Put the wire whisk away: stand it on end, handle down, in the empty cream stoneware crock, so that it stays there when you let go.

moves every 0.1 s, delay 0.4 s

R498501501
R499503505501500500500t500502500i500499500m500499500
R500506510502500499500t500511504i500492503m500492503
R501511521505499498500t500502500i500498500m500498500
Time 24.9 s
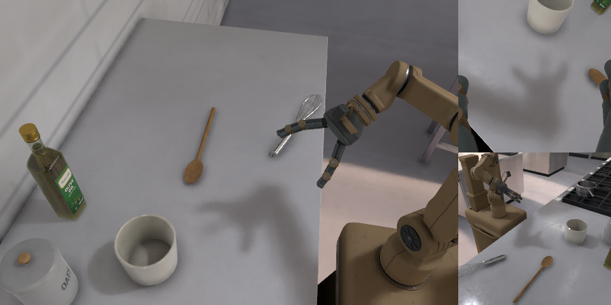C550 R538651374424556465445475580106t500437622i510562623m490562623e600617345

R503517533508498496500t500503499i500496499m500496499
R505523541510498495500t500506498i500493499m500493499
R507526545511498496500t500506501i500496501m500496501
R508527546511498496500t500517502i500488502m500488502
R509527547512499495500t500500499i500498499m500498499
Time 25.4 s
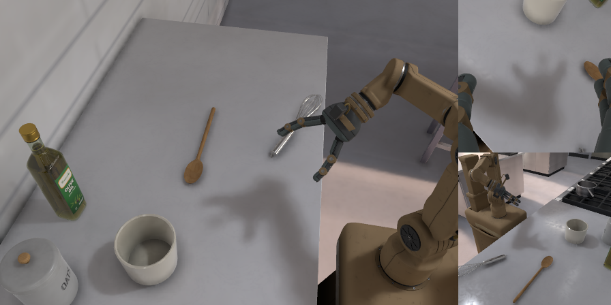C550 R539656383427560468443471576102t500442623i510558624m490558624e597618351

R510527547513499495500t500503498i500494498m500494498
R510528546513498495500t500502498i500497498m500497498
R511528546512498496500t500507500i500495500m500495500
R512529546512498496500t500498500i500499500m500499500
R512529546513499496500t500501500i500495500m500495500
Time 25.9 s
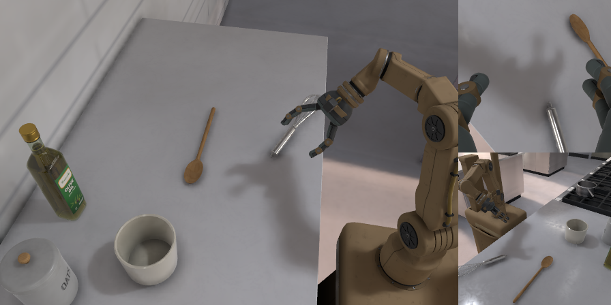C550 R544669405432570477437461568082t500452624i510548624m490548624e594621366

R512529545514499496500
R512528542513498496500t500504500i500496500m500496500
R512526539512498496500t500504500i500496500m500496500
R510521531510499497500
R506514521507500498500t500503500
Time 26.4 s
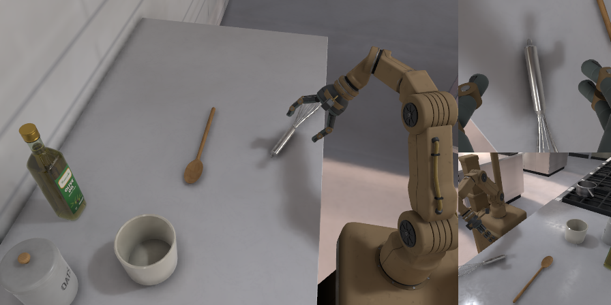C550 R551685430438578491431452555074t500454623i510543623m490543623e593630383

R502507511505500498500t500503500
R500503504t500501500i500498500m500498500
R499501501501501500500t500508499i500492499m500492499
Rt500501500i500499500m500499500
Rt500498500i500499500m500499500
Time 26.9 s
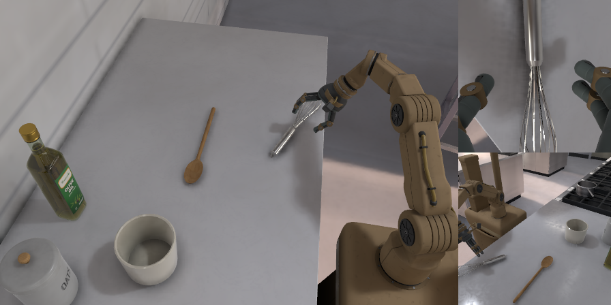C550 R556696447442582502427448544065t500459623i510539623m490539623e594641393

R498501500t500501500
R497502500t500499500i500499500m500499500
R495505499t500504500i500496500m500496500
R492510498t500504500
R488513498i500495500m500495500
R487516499t500505500i500495500m500495500
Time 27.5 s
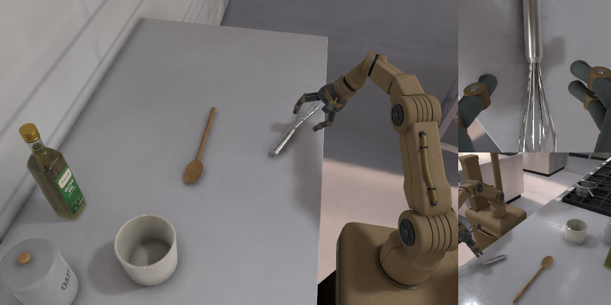C550 R556696447443582504427447544059t500461623i510535623m490535623e593641393

R488516500t500505500i500495500m500495500
R490513500t500505500i500495500m500495500
R491510500t500505500i500495500m500495500
R493509501t500505500
R494507501t500505499i500496499m500496499
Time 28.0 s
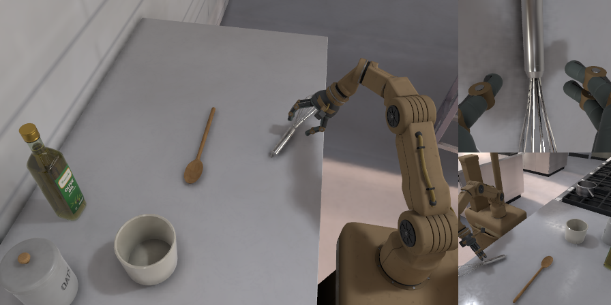C550 R551702446443582504427447544049t500466623i510530623m490530623e591642394

R496505501t500514496i500490497m500490497
R497504501t500521492i500483495m500483495
R497503501t500528487i500477492m500477492
R498502501t500518492i500484495m500484495
R498503501t500515494i500488497m500484495
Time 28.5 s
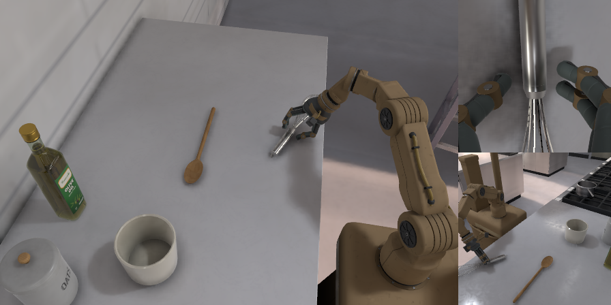C550 R547708446443582504427447544035t500475622i510524623m490524623e589644395

R498504501t500516492i500485494m500481492
Rt500513494i500487495m500482493
Rt500515494i500483494m500479492
hold
Rt500515493m500479491
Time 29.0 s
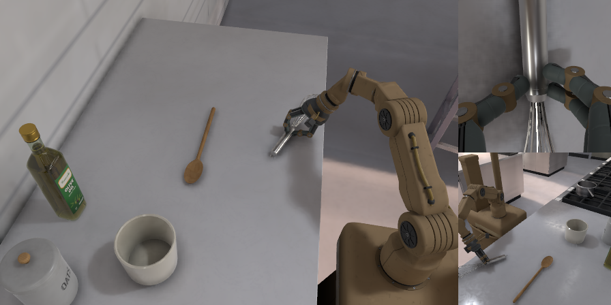C550 R547708447443582504427447544011t500489618i510513621m490516622e589645395

R497505501
hold
hold
R494501500501498499500
R490496497502496498500
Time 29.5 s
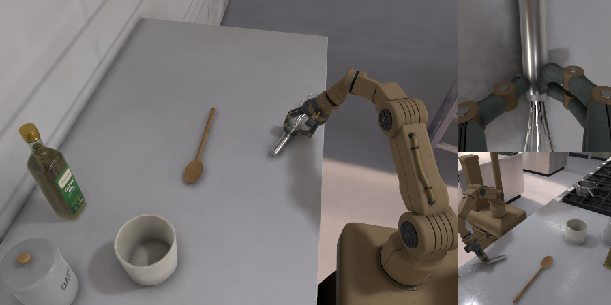C550 R547708447442582504428447544010t500489619i510513621m490515622e589645395

R482491492504492497500t500513494i500487494m500482492
R474486487507489497500t500515493i500486494m500482491
R467483482509487497500t500513494m500488495
R462480479510485498500t500510496i500492497m500493498
R461478477510485499500t500489507i500508505m500509506
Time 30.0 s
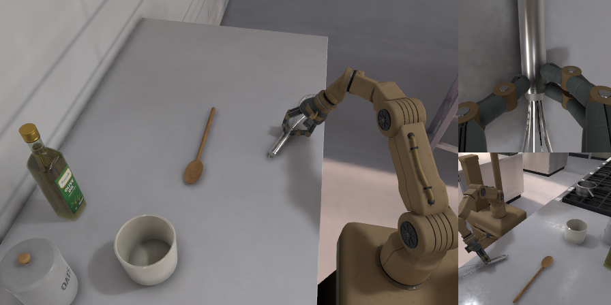C550 R545707446444582504426447541008t500489618i510511621m490513622e588645395

R474485484507491500500t500492507i500505505m500505505
Rt500495506i500503504m500502504
Rt500500502i500499501
R499501501500500500500i500498501
R500498502500501499500t500493500i500507500m500507500
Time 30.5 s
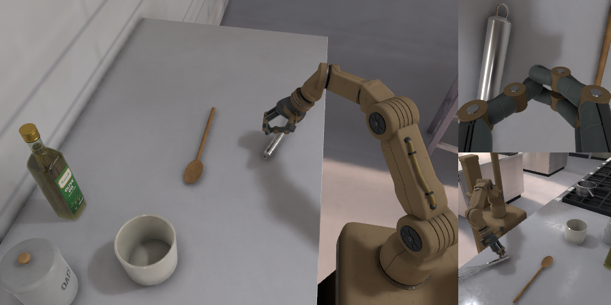C550 R527697436447585504416447511000t500498617i510503619m490503619e579638387

R504493503499502499500t500495500i500505500m500505500
R510492508496505498500t500495500i500505500m500506500
R517494513493509496500t500495500i500505500m500505500
R522500517492511494500t500495500i500506500m500506500
R525507519491513493500t500494500i500507500m500506500
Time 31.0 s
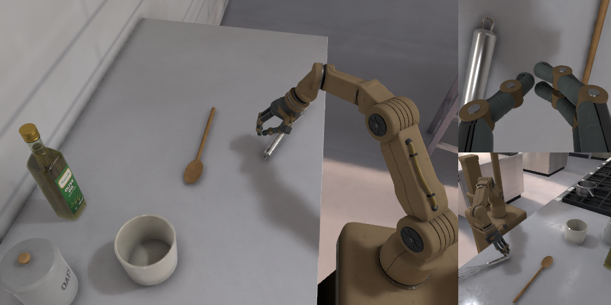C550 R525695434447585506416447508001t500491622i510507623m490507623e579637385

R525511518491513494500i500505500
R523511516492512494500t500492500i500508500m500508500
R518508512494509495500t500489500i500511500m500512500
R511506508496506497500
R505504504498504498500
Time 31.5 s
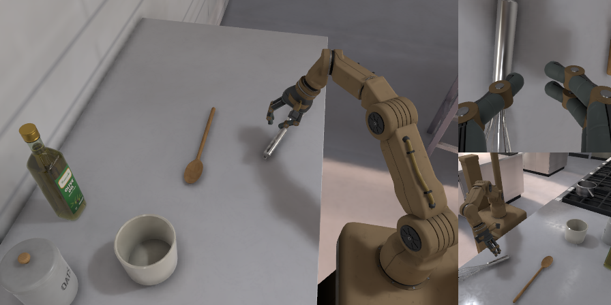C550 R536694441455589503415456529018t500483622i510516623m490516623e581642390

R501502502
R499500501
hold
hold
hold
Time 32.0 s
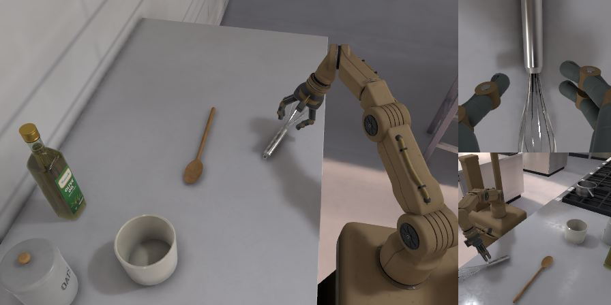C550 R545698447462592500418466547042t500471622i510527623m490528623e583649396

hold
R497501501
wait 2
Rt500501500i500499500m500499500
R498502501t500503500i500498500m500498500
R497506501t500511497i500491498m500491498
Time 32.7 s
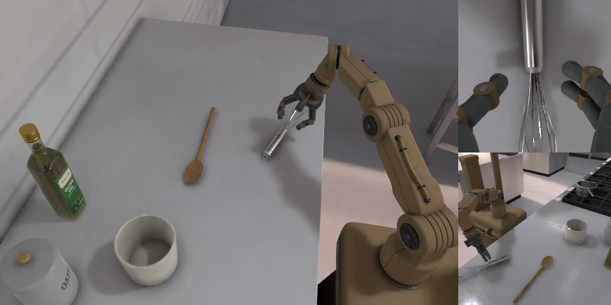C550 R545698447462592500418466547044t500471622i510528623m490529623e582650396

R494514500t500504500i500496500m500495500
R491521500501499500500t500510498i500492499m500492499
R491520501t500498501i500501501m500500501
R493516501
R494512501
R496509501
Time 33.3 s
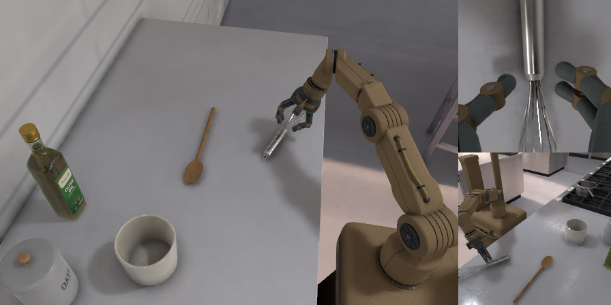C550 R543702446462592500418466546031t500477621i510523623m490523623e582650396

R497505501m500501500
hold
Rt500498501
Rt500501501i500497500m500497500
Rt500502500i500497499m500496499
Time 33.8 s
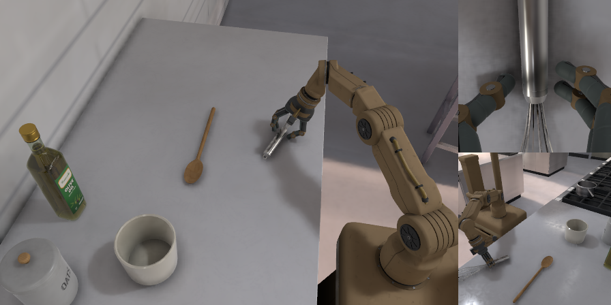C550 R541709446462592500418466545032t500477621i510523623m490523623e580652397

Rt500511497i500491497m500490497
Rt500519493i500485495m500484495
Ri500486496
Rt500492503i500505502m500506502
Rt500490504i500506503m500508503
Rt500490503i500507502m500509502
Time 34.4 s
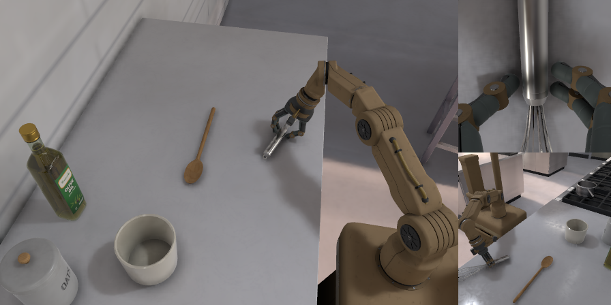C550 R540710446462593500418466546020t500483620i510518622m490517622e580653397

Rt500502500i500498500m500498500
Rt500509497i500491497m500490497
Rt500517493i500484495m500483495
Rt500525487i500479491m500478491
Rt500527484i500477490m500479490
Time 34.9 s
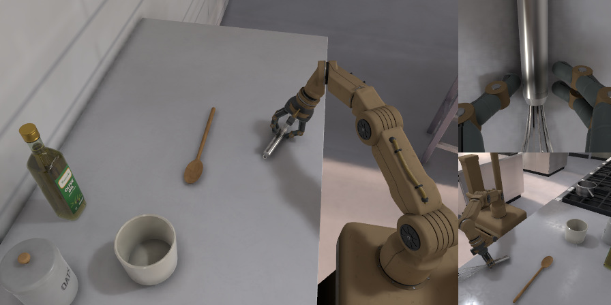C550 R540709447462592501418466545026t500481622i510521623m490522624e580653397

Rm500479490
hold
hold
hold
hold
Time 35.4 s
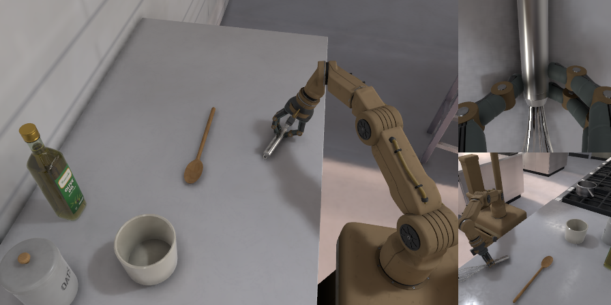C550 R540710447462592500418466546013t500487620i510515622m490514622e580653397

R496495499501499499500
R492489496502498499500
R482483491505494498500
R472478485508491496500
R465476479510489496500
R462475476511488497500
R462474474511489498500
R463475473511490499500
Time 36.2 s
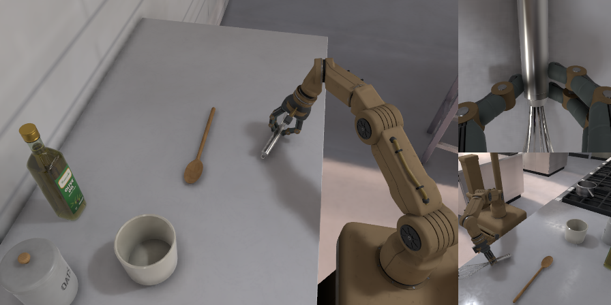C550 R537705444463593503415465540013t500487620i510515622m490514622e578649394

R463476472511490500500
R463476471511490501500
R464477470511490501500
R465478469512490501500
R466478467513489502500
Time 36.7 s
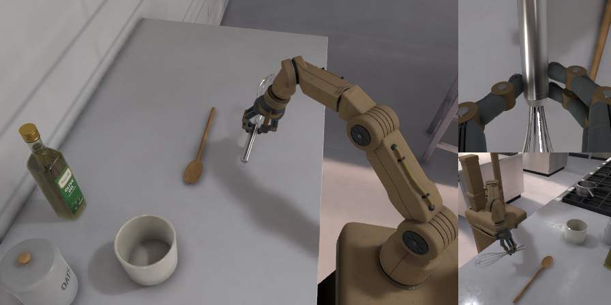C550 R515689429467593517407465512013t500487620i510515622m490514622e568638379

R467478466513489502500
R469478466513489502500
R470479465513488503500
R472480464513488504500
R473481463513489505500
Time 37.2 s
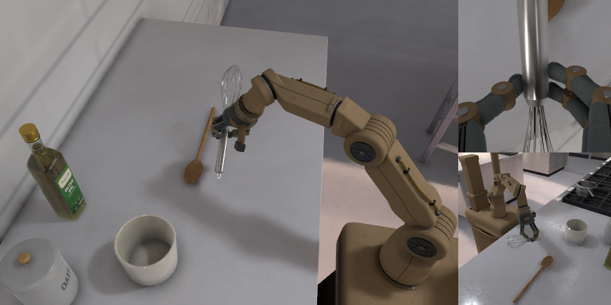C550 R498678413461587530408463487013t500487620i510515622m490514622e564634368

R473482463513489505500
R474483463513488506500
R475485465513488506500
R476487466513489506500
R476489468513489506500
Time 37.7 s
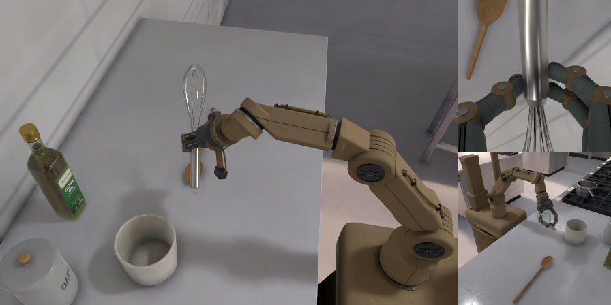C550 R482665392449575542416465459013t500487620i510515622m490514622e562632356

R477492469513489505500
R479494470514489505500
R481496472514489504500
R483498474513490503500
R485499477511491503500
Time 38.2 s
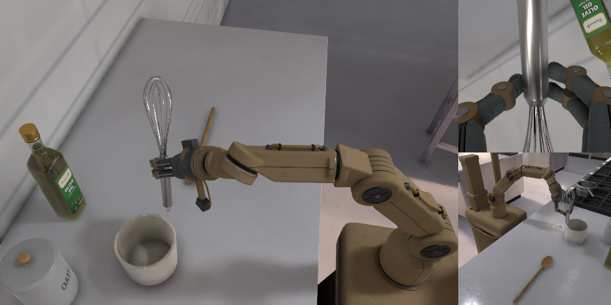C550 R469657372432556547431471434013t500487620i510515622m490514622e559633347

R490500484507493503500
R494502491504496501500
R496502497502498500500
hold
hold
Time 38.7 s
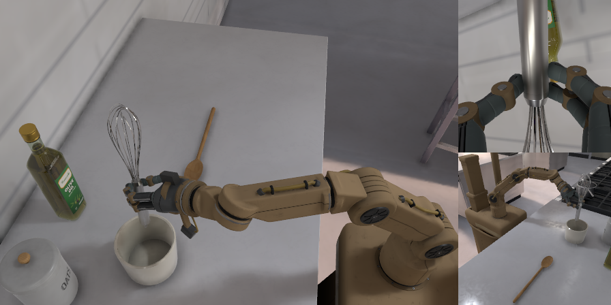C550 R459654356420539545447486417013t500487620i510515622m490514622e557636340

hold
hold
hold
R499500502
hold
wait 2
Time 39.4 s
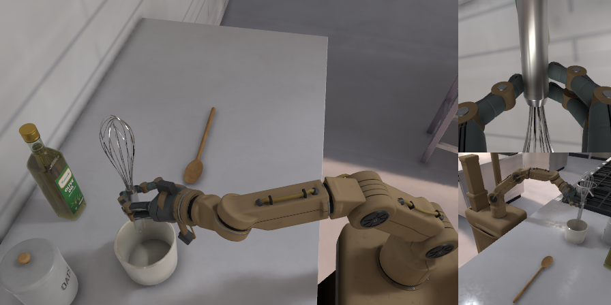C550 R458655353417536543450489414013t500487620i510515622m490514622e556637339

R499505503500501500500
R500510504500502500500
R502520507500505500500
R502531509499507499500
R501539510499507499500
R501542510500506499500
R501538509
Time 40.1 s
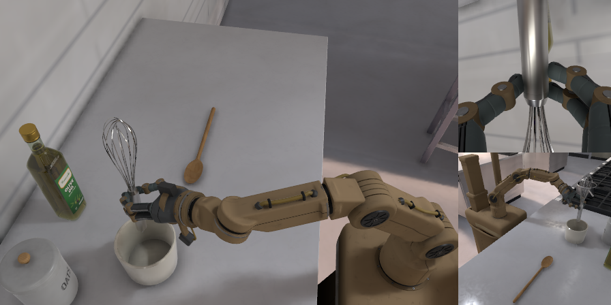C550 R459658354418536545448489415013t500487620i510515622m490514622e556637339

R501532508
R500525506
R500518504499500500500
R500512503
R499507503
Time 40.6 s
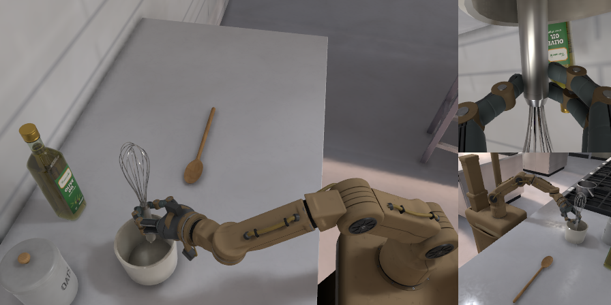C550 R460680359423537553440489421013t500487620i510515622m490514622e552642339

R499504502
hold
hold
Rt500520490i500482493m500483493
Rt500507497i500494498m500494498
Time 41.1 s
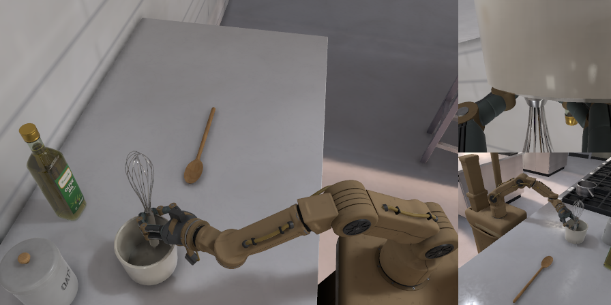C550 R460685360423537552440488421013t500487620i510515622m490514622e551643339

Rt500499500i500501500m500501500
Rt500499500i500501500m500501500
Rt500498500i500501500m500501500
Rt500498500i500501500m500502500
Rt500495500i500504500m500505500
Rt500494501i500505500m500506500
Rt500494502i500504501m500505501
hold
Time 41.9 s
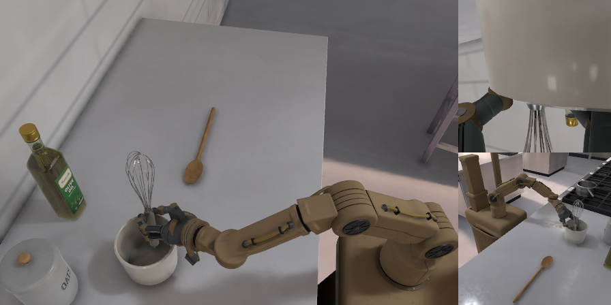C550 R460686360423537552440488421018t500484620i510518622m490516622e551643339

Rt500497501i500502501m500503501
R501499499t500498500i500501500
R505497496t500497500i500502500m500503500
R512492492t500495500i500504500m500504500
R519488488t500497500i500502500m500502500
R524481484t500493500i500507500m500507500
